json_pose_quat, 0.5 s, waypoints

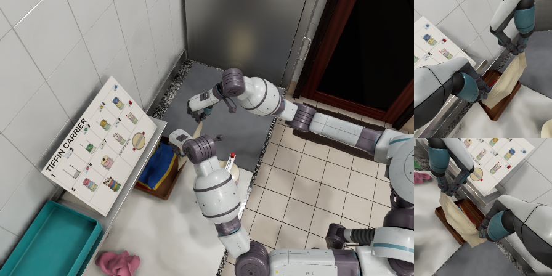R 917 -76 343, 8 1 -100, 91 41 8, 0, tips 17 48 154, 26 61 154, 6 63 154. L 915 97 342, 9 0 -100, -91 40 -8, 0, tips 19 -49 154, 33 -62 155, 6 -65 155. Base. Camera 567 643 1519, 20 -47 -86, -92 -40 0
{"right": {"position": [0.917, -0.076, 0.343], "rotation": [0.033, 0.544, 0.838, 0.025], "gripper": 0.000, "thumb": [0.017, 0.048, 0.154], "index": [0.026, 0.061, 0.154], "middle": [0.006, 0.063, 0.154]}, "left": {"position": [0.915, 0.097, 0.342], "rotation": [0.036, -0.546, 0.837, -0.023], "gripper": 0.000, "thumb": [0.019, -0.049, 0.154], "index": [0.033, -0.062, 0.155], "middle": [0.006, -0.065, 0.155]}, "base": [0.000, 0.000, 0.000]}

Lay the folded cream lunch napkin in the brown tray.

{"right": {"position": [0.917, -0.077, 0.343], "rotation": [0.033, 0.543, 0.838, 0.025], "thumb": [0.024, 0.076, 0.143], "index": [0.028, 0.044, 0.147], "middle": [0.007, 0.055, 0.150]}, "left": {"position": [0.915, 0.096, 0.341], "rotation": [0.037, -0.545, 0.837, -0.022], "thumb": [0.024, -0.077, 0.144], "index": [0.029, -0.044, 0.148], "middle": [0.006, -0.056, 0.151]}, "base": [0.009, 0.048, 0.001]}
